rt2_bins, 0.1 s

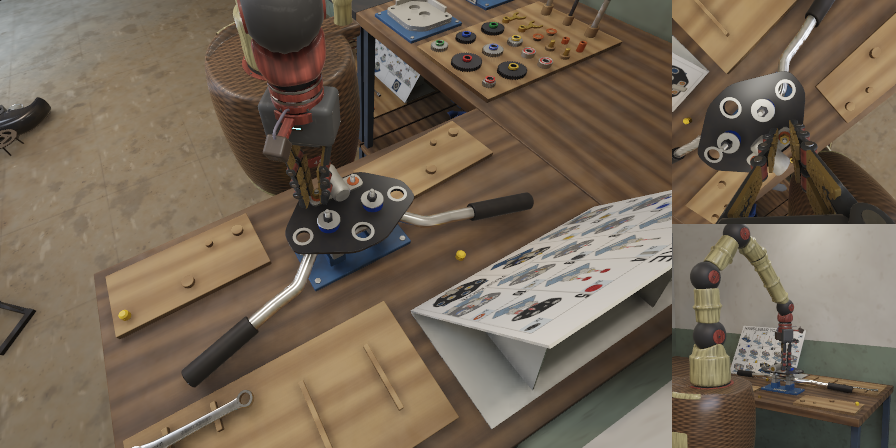R 446 -95 989, 0 0 -100, -61 -79 0, 18. Camera 807 -197 1422, -54 20 -82, 43 90 -7

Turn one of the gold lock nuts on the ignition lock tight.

0 128 128 128 128 128 128 239
